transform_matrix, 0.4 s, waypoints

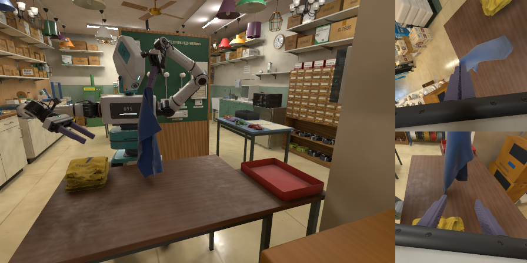R 422 -148 1055, 16 84 -52, 98 -18 0, 68. L 423 149 1291, 53 -24 -81, -80 16 -57, 3. Base. Camera 1381 194 1306, -95 18 -24, 19 98 0
right matrix: 0.092 0.984 0.155 0.422 0.516 -0.180 0.837 -0.148 0.852 0.003 -0.524 1.055; gripper: 0.068
left matrix: -0.266 -0.804 0.531 0.423 -0.957 0.156 -0.244 0.149 0.113 -0.573 -0.811 1.291; gripper: 0.003
base: 0.000 0.000 0.000

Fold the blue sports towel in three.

right matrix: 0.088 0.985 0.148 0.422 0.517 -0.172 0.839 -0.148 0.852 0.003 -0.524 1.056
left matrix: -0.287 -0.800 0.526 0.423 -0.951 0.173 -0.255 0.149 0.113 -0.574 -0.811 1.291
